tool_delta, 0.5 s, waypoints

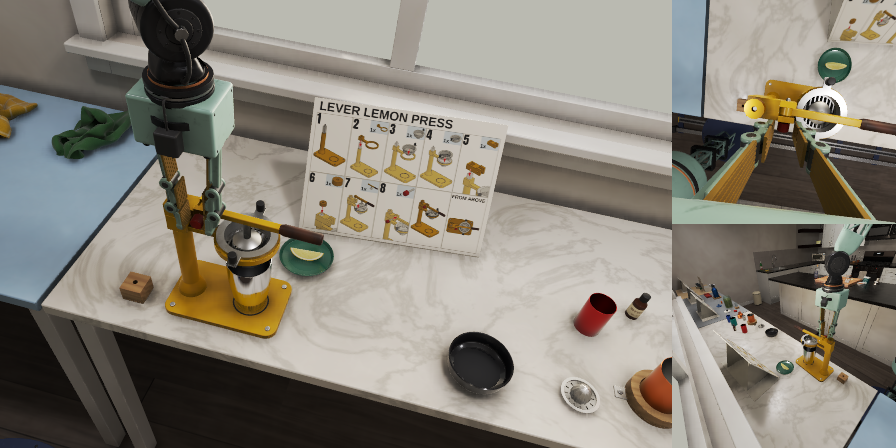R -180 619 614, -2 100 1, 98 2 -21, 36. Base. Camera 879, 6 71 70, 100 -8 0

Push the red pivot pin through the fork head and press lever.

R503513454498500483501 B500500500
